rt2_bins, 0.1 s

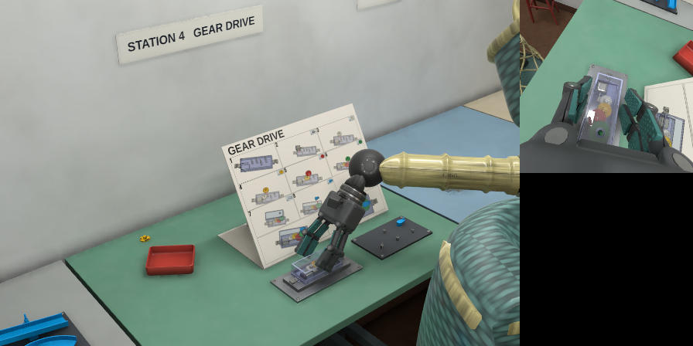R 656 130 58, -29 61 -74, 91 42 0, 57. Camera -513 490 900, 87 -18 -46, -21 -98 -3

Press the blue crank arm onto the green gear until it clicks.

0 130 127 135 128 128 128 125
